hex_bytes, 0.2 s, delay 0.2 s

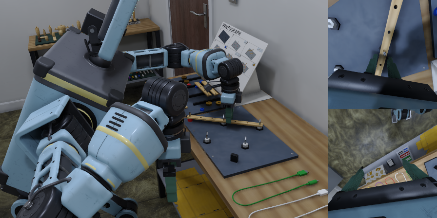R -21 513 613, 0 100 -1, 3 1 100, 110. L 205 704 1182, 0 100 0, 35 0 94, 28. Base. Camera 744, -4 48 88, 100 8 0

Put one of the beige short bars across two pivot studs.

8008008008008008000008CB9837387FC7FC937BF4800800800
